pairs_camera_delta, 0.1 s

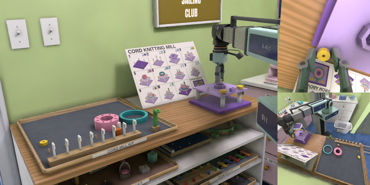R 396 -65 1302, 5 96 28, -57 26 -78, 34. Base. Camera 421, -5 -96 -28

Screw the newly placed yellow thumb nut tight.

position x=+0 y=+0 z=+0 rotation rx=-1.9 ry=-35.0 rz=-10.2 | base forward=+0 left=+0 turn_left=+0.0
